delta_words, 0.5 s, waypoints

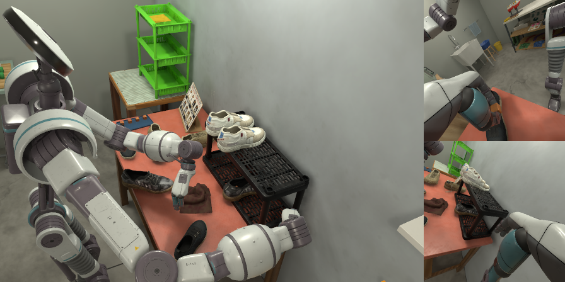R 347 1097 886, 5 98 17, 30 -17 94, 119, tips 21 -12 152, 30 128 154, 6 128 155. L -64 1212 1119, -1 100 1, 14 0 99, 6, tips 22 -40 153, 24 -77 154, 9 -55 79. Base. Camera 1399, 4 61 79, 100 -7 0

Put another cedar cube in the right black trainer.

R right 0 tipaway 0t500500500m500500500 L right 46 down 48 near 113 tipnear 1 cw 15 close 6t501490497i501510497m500501501 B500500500
